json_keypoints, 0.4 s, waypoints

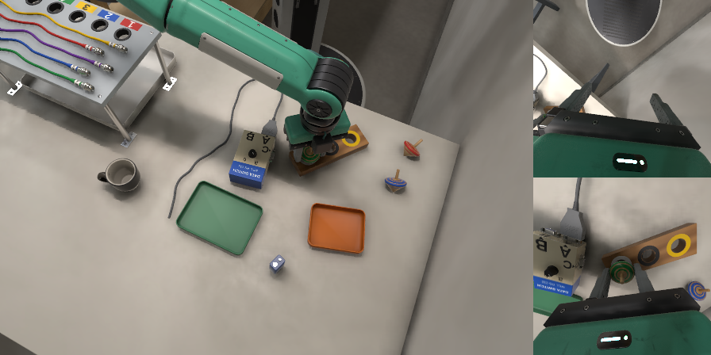R 601 -227 867, 1 0 -100, 0 100 0, 43. L 344 47 1019, 0 0 -100, 0 100 0, 110. Camera 912 -413 1518, -39 12 -91, 25 97 2
{"right": {"points": [600.5, -227.7, 986.9, 601.1, -259.0, 866.8, 601.3, -195.6, 867.0]}, "left": {"points": [344.6, 46.9, 1139.1, 344.5, 112.1, 1019.2, 344.4, -17.9, 1019.0]}}

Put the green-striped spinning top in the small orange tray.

{"right": {"points": [645.6, -223.3, 1028.8, 663.5, -249.5, 910.0, 663.6, -196.0, 910.3]}, "left": {"points": [344.2, 47.3, 1139.2, 344.3, 112.4, 1019.2, 344.2, -17.6, 1019.1]}}
